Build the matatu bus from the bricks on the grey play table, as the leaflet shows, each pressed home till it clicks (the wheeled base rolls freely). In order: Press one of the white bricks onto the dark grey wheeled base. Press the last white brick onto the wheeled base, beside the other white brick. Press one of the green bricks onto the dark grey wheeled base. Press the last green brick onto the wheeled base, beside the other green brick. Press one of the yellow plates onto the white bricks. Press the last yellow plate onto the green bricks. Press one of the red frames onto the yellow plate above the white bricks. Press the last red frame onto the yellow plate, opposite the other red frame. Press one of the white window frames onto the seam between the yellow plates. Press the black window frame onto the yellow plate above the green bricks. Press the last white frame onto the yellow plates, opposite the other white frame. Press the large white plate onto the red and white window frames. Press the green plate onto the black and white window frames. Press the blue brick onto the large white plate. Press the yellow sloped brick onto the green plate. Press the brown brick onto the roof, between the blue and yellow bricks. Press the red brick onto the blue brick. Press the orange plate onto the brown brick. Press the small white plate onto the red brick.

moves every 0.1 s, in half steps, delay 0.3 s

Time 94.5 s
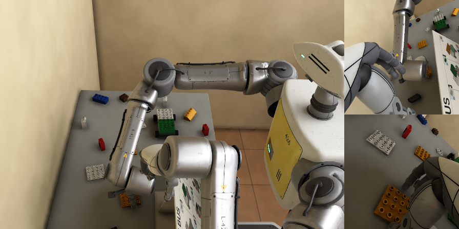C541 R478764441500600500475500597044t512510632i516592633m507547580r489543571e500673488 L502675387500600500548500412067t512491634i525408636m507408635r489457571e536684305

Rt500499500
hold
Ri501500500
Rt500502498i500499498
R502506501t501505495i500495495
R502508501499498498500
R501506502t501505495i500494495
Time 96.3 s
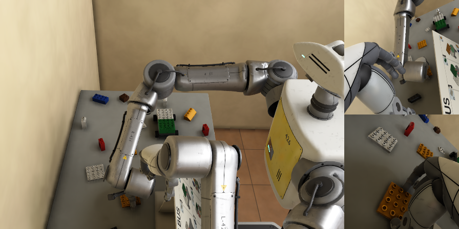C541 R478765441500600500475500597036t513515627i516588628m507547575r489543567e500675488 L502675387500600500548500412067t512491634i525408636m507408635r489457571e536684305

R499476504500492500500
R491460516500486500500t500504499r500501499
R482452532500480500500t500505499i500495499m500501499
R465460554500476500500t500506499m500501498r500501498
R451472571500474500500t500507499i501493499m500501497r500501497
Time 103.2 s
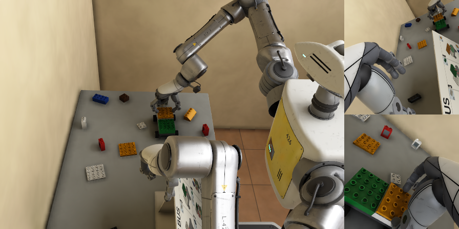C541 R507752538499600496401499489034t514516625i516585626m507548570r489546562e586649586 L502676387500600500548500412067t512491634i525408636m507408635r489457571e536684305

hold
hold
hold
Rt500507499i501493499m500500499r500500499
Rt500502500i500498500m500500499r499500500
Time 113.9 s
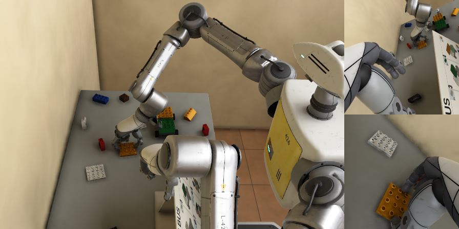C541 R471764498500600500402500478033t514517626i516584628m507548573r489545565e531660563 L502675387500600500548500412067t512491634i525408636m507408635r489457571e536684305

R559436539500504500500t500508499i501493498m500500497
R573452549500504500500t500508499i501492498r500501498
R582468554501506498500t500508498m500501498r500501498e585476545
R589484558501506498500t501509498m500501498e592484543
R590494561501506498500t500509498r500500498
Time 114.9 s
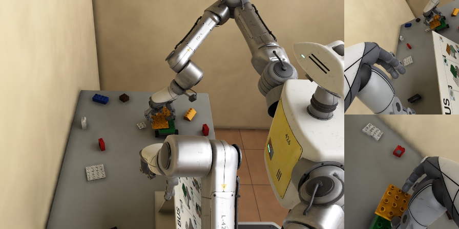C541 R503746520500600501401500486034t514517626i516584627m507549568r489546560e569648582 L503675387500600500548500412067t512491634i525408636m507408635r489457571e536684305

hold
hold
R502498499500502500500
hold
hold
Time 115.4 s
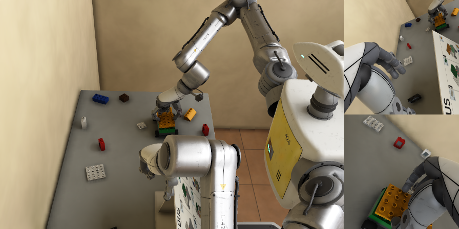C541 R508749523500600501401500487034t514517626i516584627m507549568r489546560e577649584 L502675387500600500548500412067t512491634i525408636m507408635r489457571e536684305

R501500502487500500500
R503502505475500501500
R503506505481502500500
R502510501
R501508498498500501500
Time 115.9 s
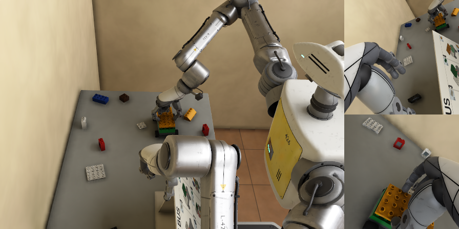C541 R508749523501600494401500487034t514517626i516584627m507549568r489546560e578649585 L502675387500600500548500412067t512491634i525408636m507408635r489457571e536684305

R500504500
R504500501500500500500
R504502501t500509499r500501500
R501500498
R499500498
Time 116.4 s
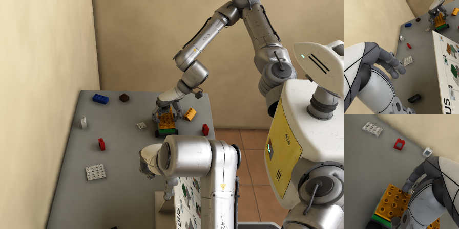C541 R508751523500599488401499488034t514516626i516584627m507549568r489546560e580650585 L502675387500600500548500412067t512491634i525408636m507408635r489457571e536684305

hold
R502502501
R502506501
R502512501
R502518501
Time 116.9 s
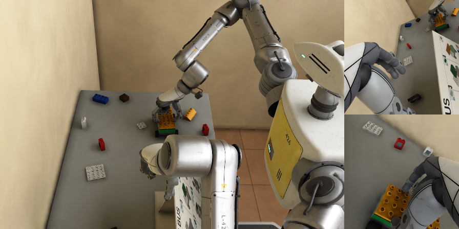C541 R508751523500599488401499488034t514516626i516584627m507549568r489547560e580650585 L503675387500600500548500412067t512491634i525408636m507408635r489457571e536684305

R501524502
R501512502
R501500504
R501498502t501510499i501492498
hold
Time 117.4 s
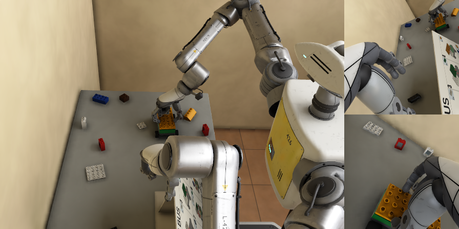C541 R508752523500599488401498488035t514516625i516584626m507549568r489547560e579650585 L503675387500600500548500412067t512491634i525408636m507408635r489457571e536684305

hold
hold
hold
hold
Rt501507499i501493499
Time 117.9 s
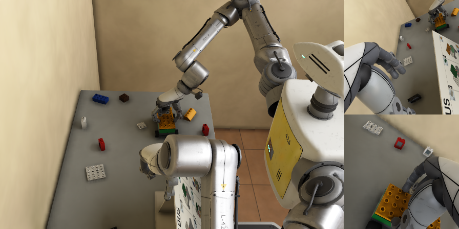C541 R508752523500599488401499488034t514516625i516584626m507549568r489547560e580650585 L502675387500600500548500412067t512491634i525408636m507408635r489457571e536684305

Rt500502500i500498500
Rt500500501i500500501
Rt500499501i500501501
Ri500502501
Rt500498502i500502502
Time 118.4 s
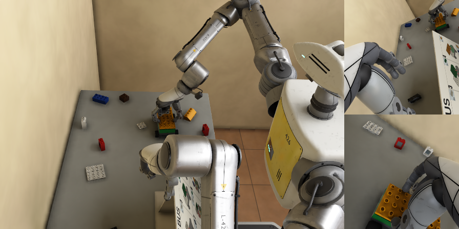C541 R508751523500599488401499488034t514516626i516584627m507549568r489547560e580650585 L502675387500600500548500412067t512491634i525408636m507408635r489457571e536684305

Rt499496504i500504504
Rt499495504i500504504
Rt499496503i500503503
Rt500499501
R502496501m500499503r500499503
R502486501m500499507r500499505
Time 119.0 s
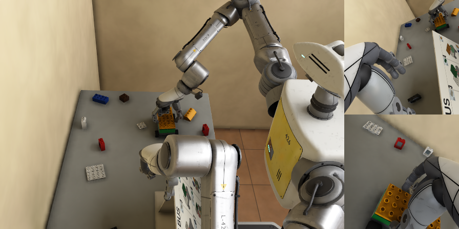C541 R508752523500599488401499488042t512511630i516590631m507549568r489547560e580650585 L502675387500600500548500412067t512491634i525408636m507408635r489457571e536684305

R504476499502500501500m500498508r500499506
R511478497507498496500m500499508r500499506
R519484500515498492500r500499505
R523490501517498491500m500501503r500498504
R521496498516498490500r500498503
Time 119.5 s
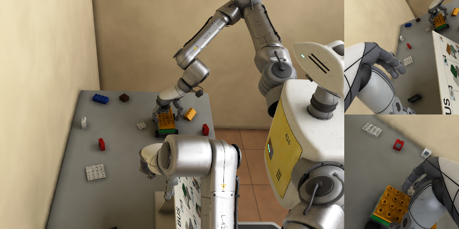C541 R509749524500599489401499488042t512511630i516590632m507547574r489546565e582650585 L502675387500600500548500412067t512491634i525408636m507408635r489457571e536684305

R513512498m500500501r500499502
R504526499
R502534501e461502490
R504540501i500504501e461504492
R504536501
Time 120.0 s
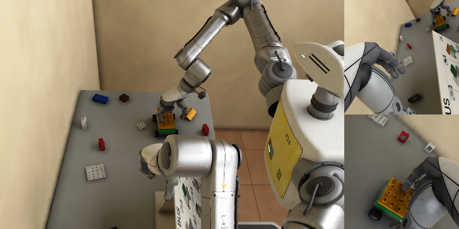C541 R513749524507600501401507487041t512511630i516588632m507547580r489543571e580649585 L502675387500600500548500412067t512491634i525408636m507408635r489457571e536684305

R507528504i500506503
R506498508i501507503
R510468507i501508503
R532468506
R557488505501500496500i500501500
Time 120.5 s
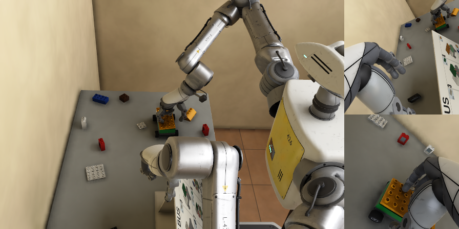C541 R513750524504600500401504487040t512510630i516587630m507547580r489544571e578649584 L503675387500600500548500412067t512491634i525408636m507408635r489457571e536684305

R545516503i500497500
R517532499
R501538498
R501546502
R505544506i500500502
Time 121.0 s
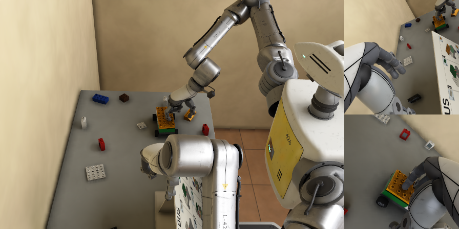C541 R521748525506600501401506487043t512511630i516593632m507547580r489544571e588649586 L503675387500600500548500412067t512491634i525408636m507408635r489457571e536684305

R508534507i500502503
R508502507i500503504
R503472505
R473474498i501501503
R450490491i500499500
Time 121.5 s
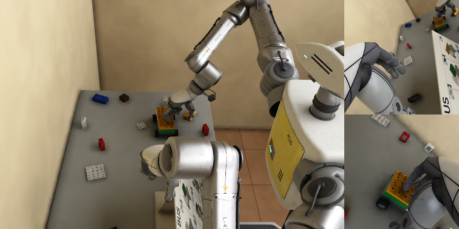C541 R521750524502600500401502487042t512511630i516590629m507547580r489544571e586649586 L503675386500600500548500412067t512491634i525408636m507408635r489457571e536685305

R461516492i500499499
R487532496
R500536500e461502492
R506536502
R506534502i501505502
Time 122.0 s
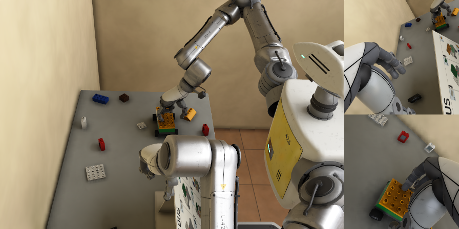C541 R513749524508600501401508487041t512511630i516590632m507547580r489544571e580649585 L502675387500600500548500412067t512491634i525408636m507408635r489457571e536684305

R505526504i501506503
R504492507i501507503
R506458506i501508504
R504456501i501507502
Ri501500500
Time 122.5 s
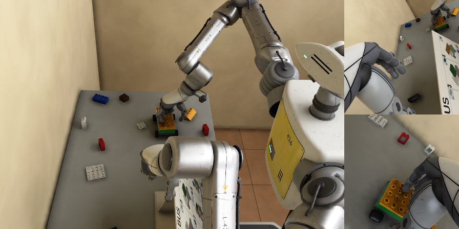C541 R513750523504600501401504487040t512510630i516587630m507547580r489544571e577649584 L503675387500600500548500412067t512491634i525408636m507408635r489457571e536684305

Ri500497499
hold
Ri499498499
Rt500498501i500502501m499500505
Rt498492503i503508503m498505523
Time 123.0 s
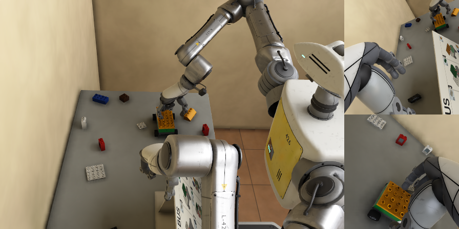C541 R513744524507600501401507487043t512511630i517592632m507547580r489544571e583648585 L503675387500600500548500412067t512491634i525408636m507408635r489457571e536684305

Rt497485503i505514504m498528546
R502498499t497484502i506517502m500554548
Rt498487500m501558531
Ri504506499m501539509
Rm501519500
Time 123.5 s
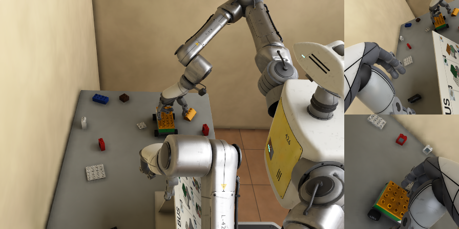C541 R513745524508600501401508487066t510499634i520604635m506559616r489544571e583648585 L502675387500600500548500412067t512491634i525408636m507408635r489457571e536684305

hold
R501498498500502500500t501504501i501500500m500497500
R491498495500506500500t501507501i501496500m500491500
R480500492502512501500t502510500i501493500m500488500
R463500484501520502500t502510500i500492499m500489500
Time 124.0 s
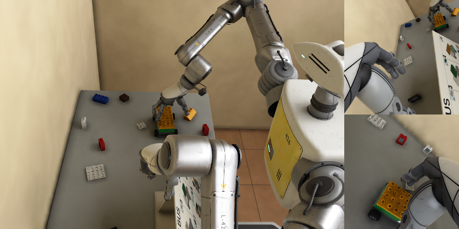C541 R513744524508600501401508487104t509490633i525611635m507612635r489544571e583648585 L502675387500600500548500412067t512491634i525408636m507408635r489457571e536684305

R448500478503528503500t502510500m500489500
R439500475503534503500t502510500i500495499m500489500
R435500474503536503500t502511500i500493500m500489500
R435500474503536503500t502510500i500490500m500495500e400498457
R435500472501536502500t501504500i500489500m500495500e403500449
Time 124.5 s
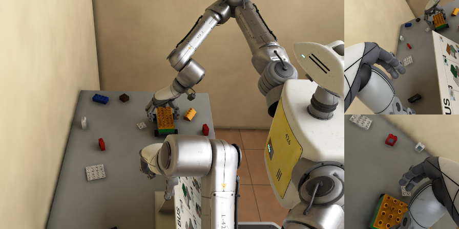C541 R506745521507600501400507502080t511503634i525601635m506597635r489544571e570647582 L502675387500600499548500412067t512491634i525408636m507408635r489457571e536684305

R435500472503536503500t500503500i500495500
R435502474503536503500t500502500i500495500
R437504474501534504500t500503500i500498500
R437504474501534504500t501512499i500493500m500494499r500500498
R437506474503536503500t500501500i500498500m501500500r500499500
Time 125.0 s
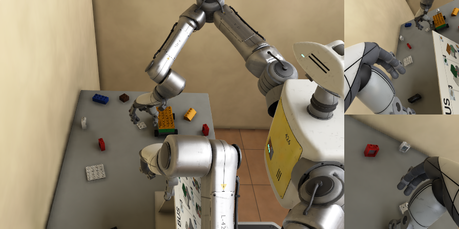C541 R485745514505600501408505539056t513515634i525589635m506585635r489544571e544647570 L502675387500600499548500412067t512491634i525408636m507408635r489457571e536684305

R437508474503536503500m500501500r500500501
R435508474501536502500r500500501e438520435
R434508476501536502500e443520434
R436506476501534504500t500499500e447524434
R439508475501534504500
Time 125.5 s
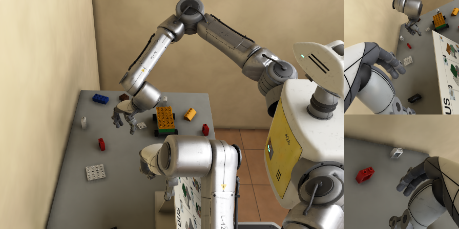C541 R467748507503600500426502567050t513519634i525584635m507584635r489543571e526652555 L502675387500600500548500412067t512491634i525408636m507408635r489457571e536684305

R444510479501532504500
R451514481501528502500
R468516488499518502500
R485512495499508502500
R496506499
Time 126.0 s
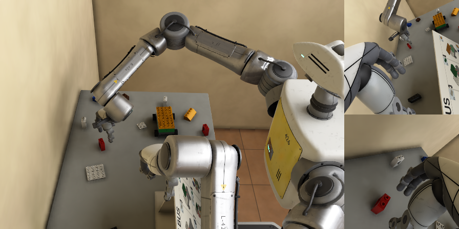C541 R450750500502600500451501587051t513517634i525585635m506585635r489543571e512658538 L502675387500600500548500412067t512491634i525408636m507408635r489457571e536684305

hold
R502498501499500502500
R502498501
hold
R502502501t500502500i500498500m500499500
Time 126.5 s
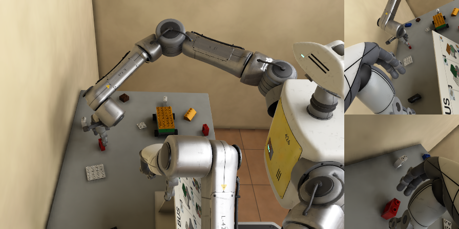C541 R446753499501600500457500590051t513517634i525585635m506585635r489543571e509662533 L503675387500600500548500412067t512491634i525408636m507408635r489457571e537684305

R502514501t501505500i500495500m500495500
R504526501
R503526503t501504500i500495500m500496500
R501520502501502502500t501503500i500495500m500496500
R502512501t500503500i500495500m500496500
R502504501500500500500t500503500i500495500m500496500
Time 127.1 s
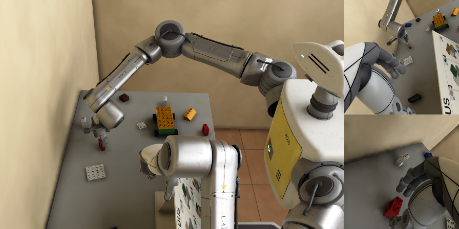C541 R446756499501600500457500590044t514521634i525581635m506581635r489543571e509664532 L502675387500600500548500412067t512491634i525408636m507408635r489457571e537684305

Rt501503500i500495500m500496500
Rt501503500i500495500m500496500
Rt501504500i500495500m500496500
Ri500495500m500496500
Rt500499500i500501500m500496500
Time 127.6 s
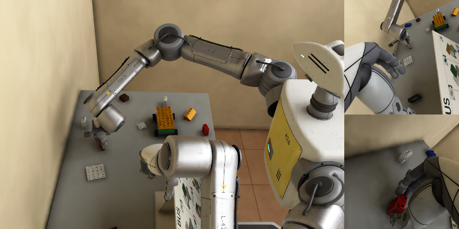C541 R446759499500600500457500590033t514525634i525573635m506575635r489543571e508666532 L502675387500600500548500412067t512491634i525408636m507408635r489457571e536684305

Rt500504499i500498499m500499499
Rt501513497i499494498m500496498r500500498
Rt502522494i499489497m500493497r500500497
Rt501517496i499491498m500494498r500500497
Rt501515497m500493498r500500497
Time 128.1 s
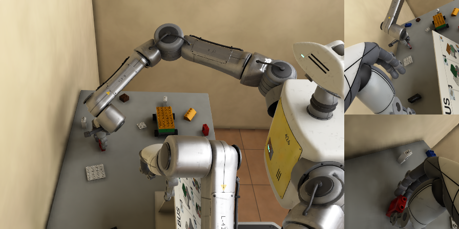C541 R446759499500600500457500590029t515526634i526571635m506571635r489543571e508666532 L502675387500600500548500412067t512491634i525408636m507408635r489457571e537684305

Rt501515497r500500497
R502488501t501516496i498490497r500500497
R504476501t501517495r500500497
R514462508500502500500t501518495m500493497r500501497
R528454519500504500500t501518495m500492497r500501497
